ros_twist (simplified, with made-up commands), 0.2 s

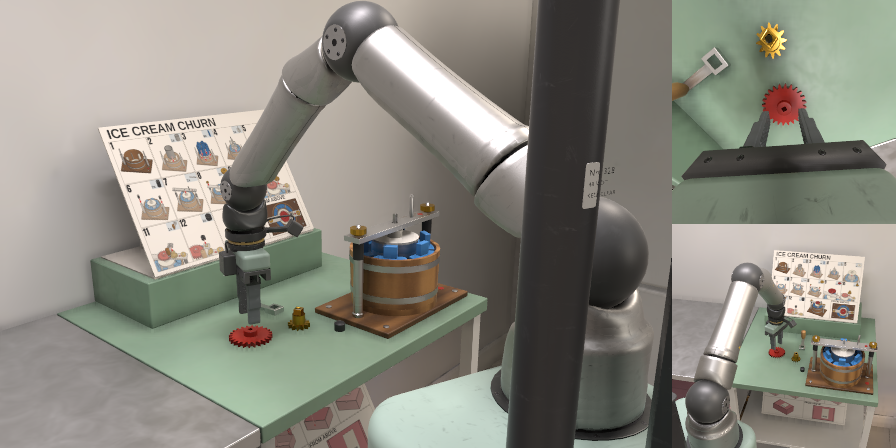R 618 159 52, 0 0 -100, -100 3 0, 41. Base. Camera -409 505 512, 86 -43 -27, -45 -89 -1

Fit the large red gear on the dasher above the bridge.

twist: {linear: {x: 0.000, y: 0.001, z: -0.066}, angular: {x: 0.00, y: 0.00, z: 0.00}}
gripper: {position: 0.041}
cmd_vel: {linear: {x: 0.000, y: 0.000}, angular: {z: 0.00}}
